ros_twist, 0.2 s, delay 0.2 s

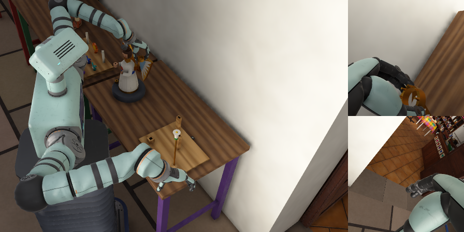R 373 -423 489, 0 0 -100, 100 0 0, 81, tips 13 -10 103, 18 89 104, 3 90 105. L 344 422 340, 0 0 -100, -99 -17 0, 30, tips 13 -16 105, 20 -57 105, 5 -59 105. Base. Camera 221 -992 1433, 15 67 -73, 99 -15 6

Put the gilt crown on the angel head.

right_twist: {linear: {x: 0.000, y: 0.000, z: 0.000}, angular: {x: 0.00, y: 0.00, z: 0.00}}
right_gripper: {position: 0.081}
right_thumb: {thumb_x: 0.000, thumb_y: 0.000, thumb_z: 0.000}
right_index: {index_x: 0.000, index_y: 0.000, index_z: 0.000}
right_middle: {middle_x: 0.000, middle_y: 0.000, middle_z: 0.000}
left_twist: {linear: {x: -0.094, y: 0.219, z: -0.010}, angular: {x: 0.02, y: -0.03, z: 0.20}}
left_gripper: {position: 0.015}
left_thumb: {thumb_x: 0.000, thumb_y: 0.000, thumb_z: 0.000}
left_index: {index_x: 0.000, index_y: 0.000, index_z: 0.000}
left_middle: {middle_x: 0.000, middle_y: 0.000, middle_z: 0.000}
cmd_vel: {linear: {x: 0.000, y: 0.000}, angular: {z: 0.00}}
